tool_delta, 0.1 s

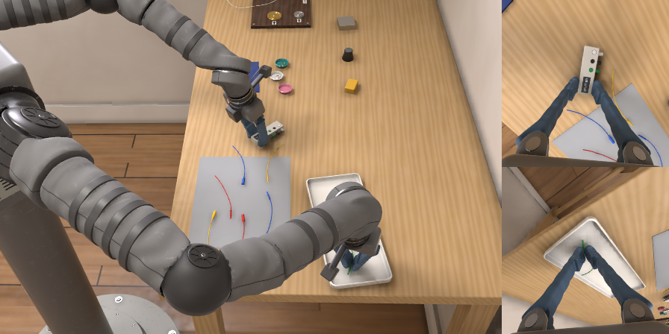R 161 1045 692, 10 97 22, -92 0 39, 2. L -34 1051 1085, 20 97 17, 65 0 -76, 26. Camera 1872, -4 73 68, 100 5 0

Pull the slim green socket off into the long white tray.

R501500505500500500515 L500500500500500500513
